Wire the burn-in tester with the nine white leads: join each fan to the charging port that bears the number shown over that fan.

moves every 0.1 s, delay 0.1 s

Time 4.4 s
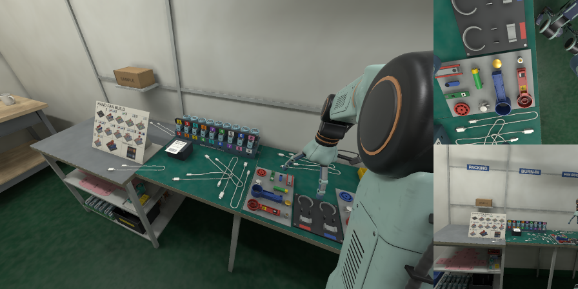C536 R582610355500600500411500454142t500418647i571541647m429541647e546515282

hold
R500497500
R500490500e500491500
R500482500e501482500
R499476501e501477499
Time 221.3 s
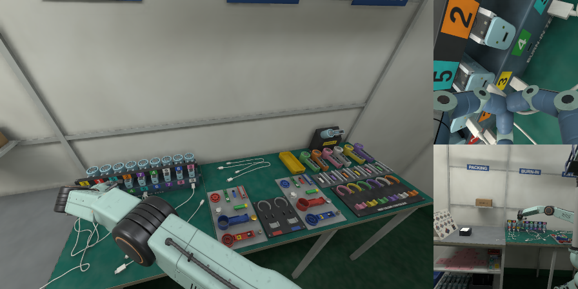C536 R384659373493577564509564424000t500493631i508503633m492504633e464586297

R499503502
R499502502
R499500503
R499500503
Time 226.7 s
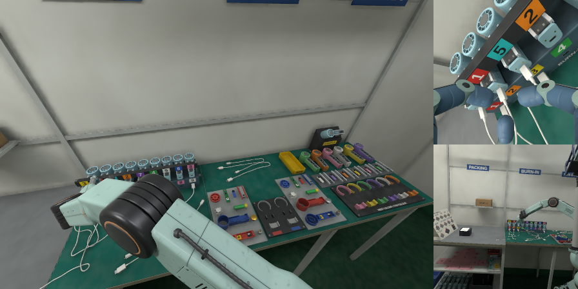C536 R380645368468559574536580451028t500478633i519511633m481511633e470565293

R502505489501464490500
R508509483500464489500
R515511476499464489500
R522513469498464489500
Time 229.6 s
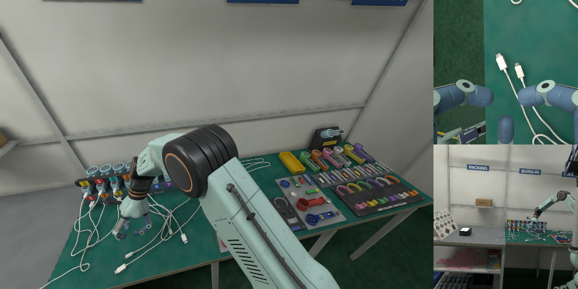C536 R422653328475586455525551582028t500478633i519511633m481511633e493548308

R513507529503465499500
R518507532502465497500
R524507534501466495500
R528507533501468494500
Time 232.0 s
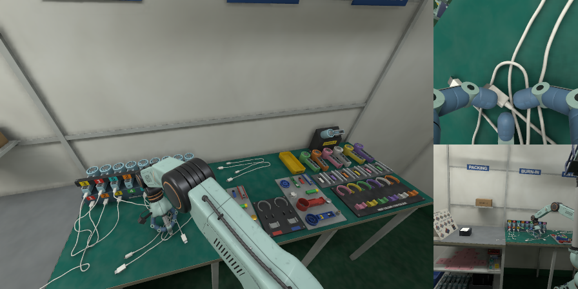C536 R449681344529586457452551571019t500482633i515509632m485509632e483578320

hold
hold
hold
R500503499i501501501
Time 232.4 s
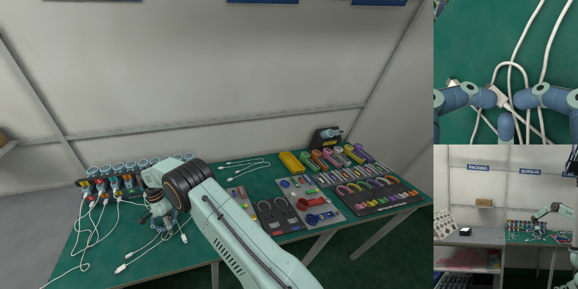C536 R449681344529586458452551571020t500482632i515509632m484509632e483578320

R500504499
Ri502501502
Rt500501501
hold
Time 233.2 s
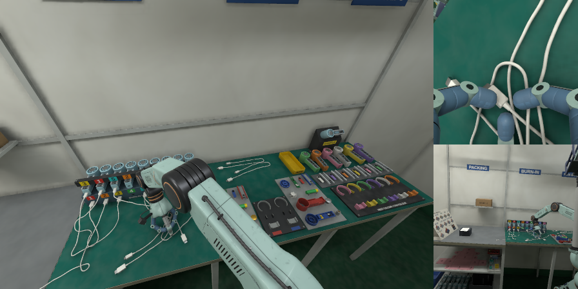C536 R449681344529586458452551571020t500481632i515509632m484509632e483578320

R502496499
Ri503501502
Rt500499500
Ri499500499
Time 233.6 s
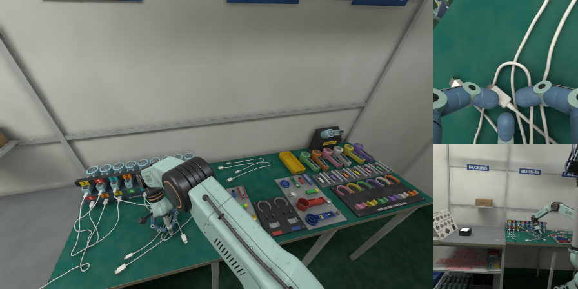C536 R450680343529586457452551571020t500483633i517510634m484509632e483577320

Rt500505499i494497499m504497500
hold
Ri495497499
Rt500504500i495497499m504498500
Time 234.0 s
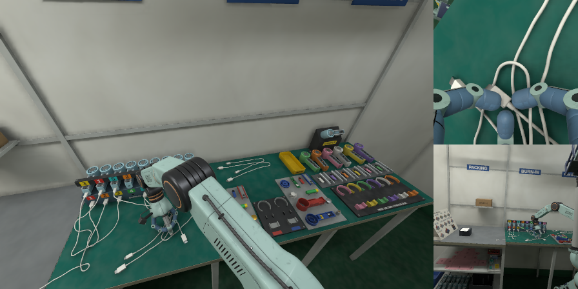C536 R450680343529586458452551571012t500487632i513507633m487507633e483577320

R500501500t500504500i495497499m504498500
Rt500504500m504498500
Rt500499500i496498500m500500499
Ri496498500m500500499
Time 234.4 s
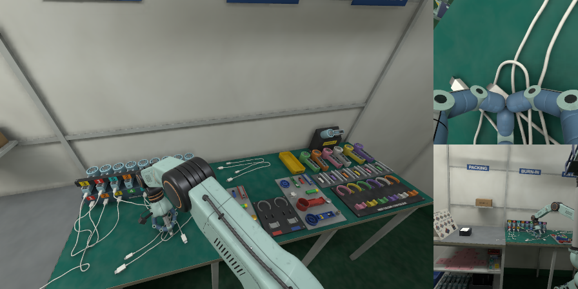C536 R450680344529586458452551571004t500491632i508504632m490506633e483577320

Rt500501499i499500499m503499498
Rt500504498i497499497m507497496
R500500500t500505498i496499497m508496496
Ri497499498
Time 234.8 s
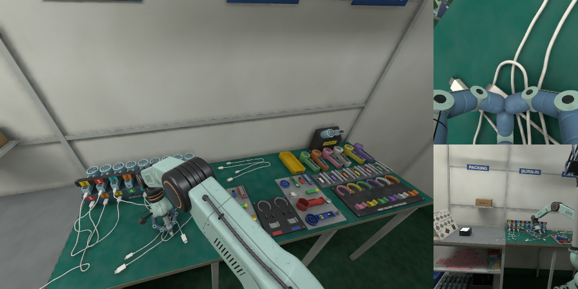C536 R450680343529586458452551571001t500491631i506503631m491505632e483577320

Rm504498498
hold
R500500500t500498501i498499502m499501501
R500499500
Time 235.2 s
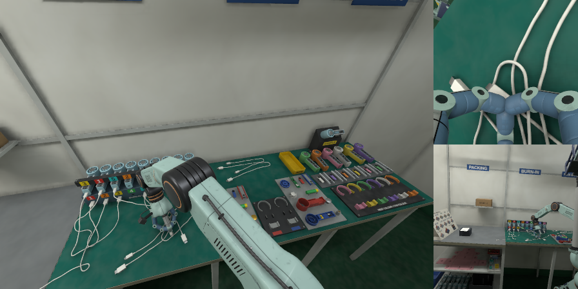C536 R450680344529586458452551571000t500492631i506504631m492504631e483577320

Ri497498501
R498497503i496497500
R496494506i495497499
R495488508t500502499i497499498m503499499
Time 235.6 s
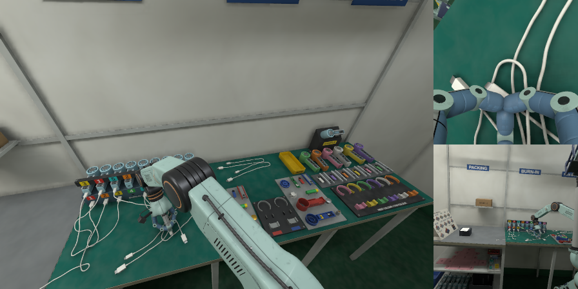C536 R449679344529586458452551571001t500489633i504502634m491505633e483577320

R494484509t500505497i494497494m506497496
R495484507t500508495i491495491m510495493
R497487505
Rt500505498i493496495m507497496
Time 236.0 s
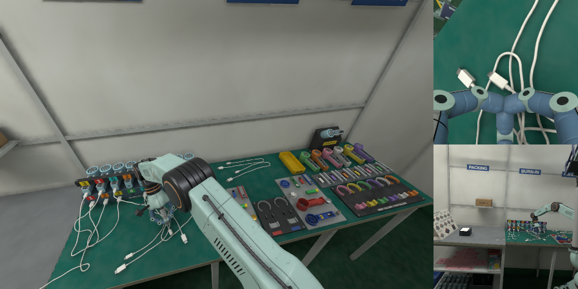C536 R447673348529586458452551571000t500491632i504502632m493503632e483578320

R500498501t500501500i497499498m502500499
Rt500500499m501500499
Ri497499498
R499499500t500501499
R498495501t500498500i502502499m499501500
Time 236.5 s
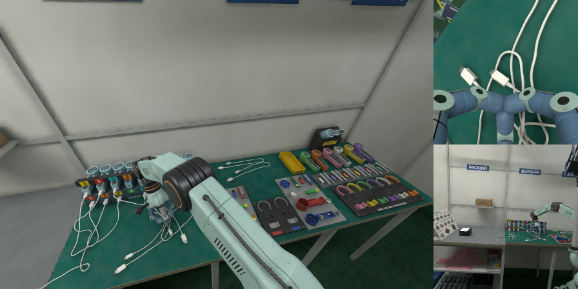C536 R447672348529586458452551571000t500490632i504502633m492504632e484578320

R496491502500501500500t500491501i510507500m493504501
R494486504t500487502i514509500m489506501
R493484504500501500500t500489500i513508500m490506500
R494486503
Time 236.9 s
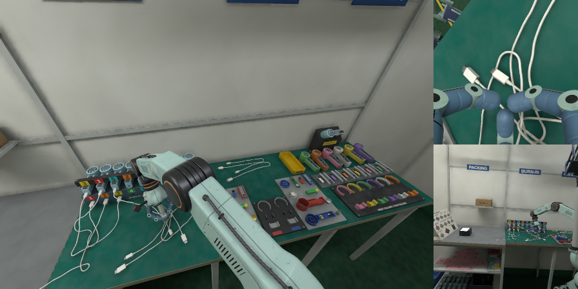C536 R445668349529586457453551572015t500483633i511507633m487507633e483577320

R495489503499501500500i504502500m497502500
R497494502
Rt500501500i500499500
hold
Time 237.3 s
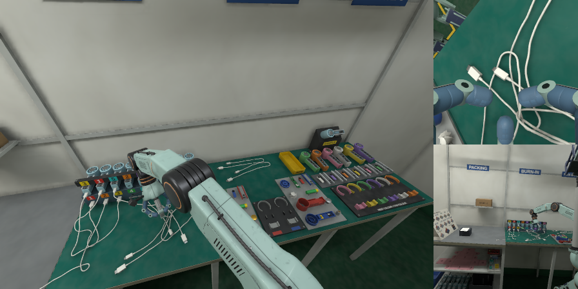C536 R443663350528585456454552572030t500477632i519512633m480511632e483578320

hold
R503504497
R506509493501499500500
R509514489501497500500
R512518486501496500500
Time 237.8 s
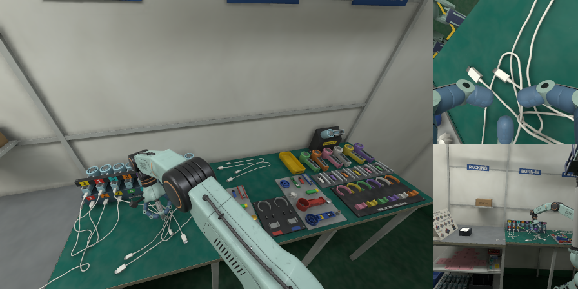C536 R444665349528586457453552572028t500478632i519511632m480511632e483577319

R515521483501496501500
R516523482501496501500
R513522485501496500500
R508519490
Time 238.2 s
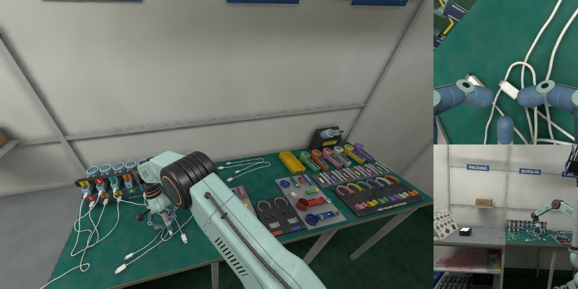C536 R451674342530586460449550570028t500478632i519511632m480511632e484571317

R504515495500499500500
R502511499
R500506501
R500502500
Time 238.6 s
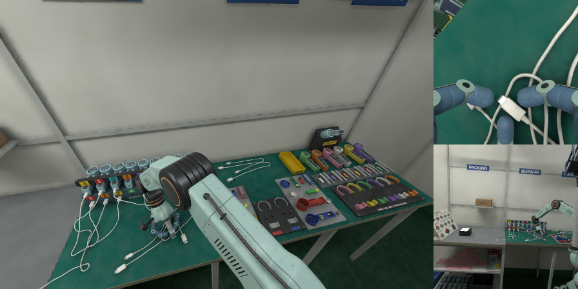C536 R453681339531587461447550569028t500478632i519510632m480511632e484572317

Ri500502501m501500500
hold
hold
R500502500i501503502
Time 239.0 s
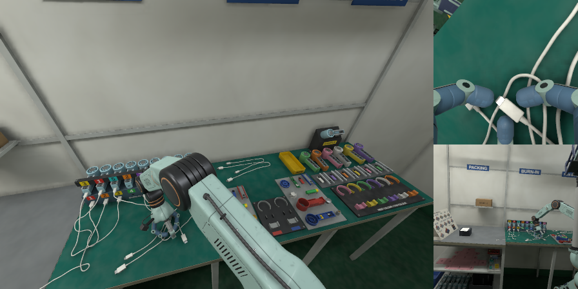C536 R453681339531587461447550569028t500478632i519510632m481511632e484572317

R500503500
R501503500
Ri501504502m500501500
Ri501505503
hold
Ri501506503
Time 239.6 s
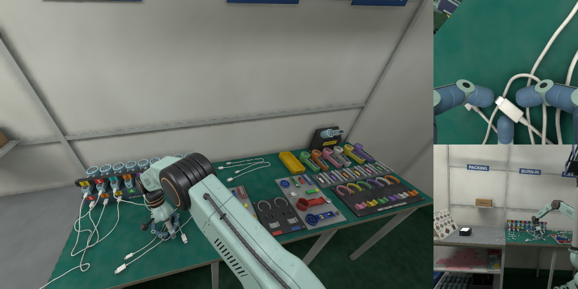C536 R453681340530587461447550569027t500478632i519509632m481511632e483572318

hold
R501502500t500505500i497502502m504498500
Ri496500501
Ri496499501
Rt500504500i500501500m504498500
Rm504498500
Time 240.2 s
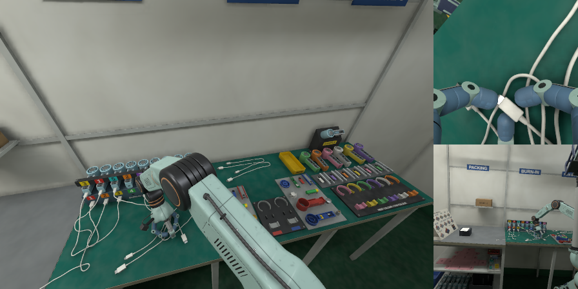C536 R453681340530587461447549569021t500483632i518508632m485509632e484572318

Rt500503500m504497500
Rt500504500i500502501m504497500
Rt500504500m504497500
Rt500499500i500502501m504498500
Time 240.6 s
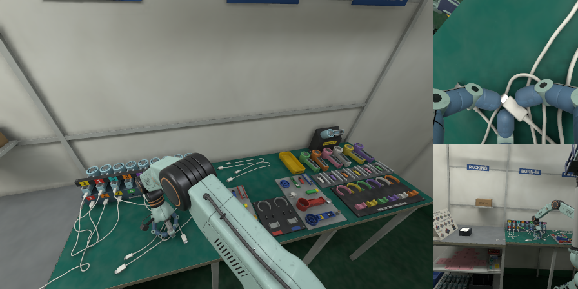C536 R453681340531587461447550569015t500487633i519509631m489506633e484572318

Rm505498500
Rt500500499m501500499
Rt500504498i496500499m503498497
Rt500507497i493498498m506497495
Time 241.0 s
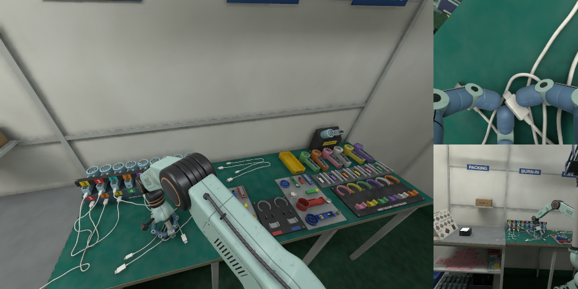C536 R453681340531587461447550569013t500486632i519509631m492504633e484572318

Rt500507496i491497496m508496494
hold
Rt500504498i491497496
R501500500
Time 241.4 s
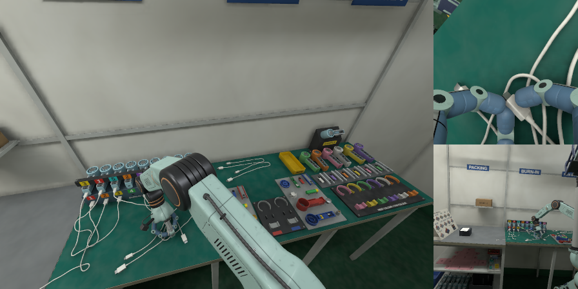C536 R453681340531587461447550569007t500491630i518508631m495503630e484572318

R501496500
R501492499t500504498
R501490496500502500500t500503499i493497496m504497498
R500490491500504500500t500502500i494497497m503498499
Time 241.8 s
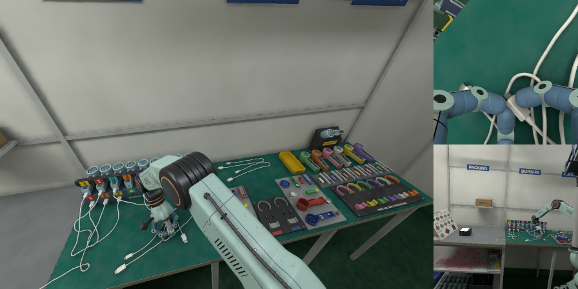C536 R453679339531587461447550569007t500491630i517509632m495503630e484571317

R500493485500506500500
R499496478500509500500t500503499m504498498
R499499473500512500500
R500500471500512500500
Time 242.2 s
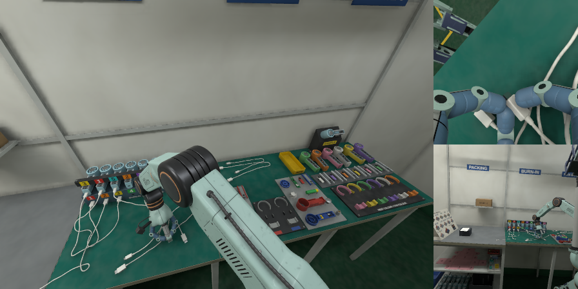C536 R452677331526587458455550575007t500491631i517510633m495503631e485565315

R500501472499511500500
R499502476499510500500
R499505484500508500500
R500508490500505500500
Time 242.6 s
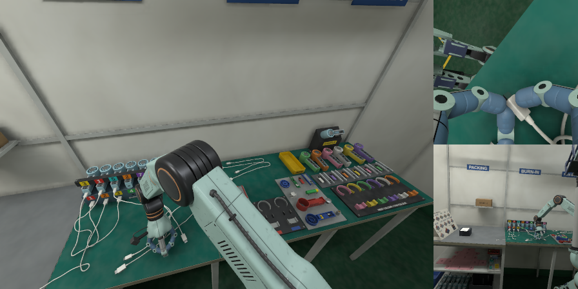C536 R452677320519587454468550581007t500492631i517510633m495503631e486559312

R500508495
R500508499
R500505500
hold
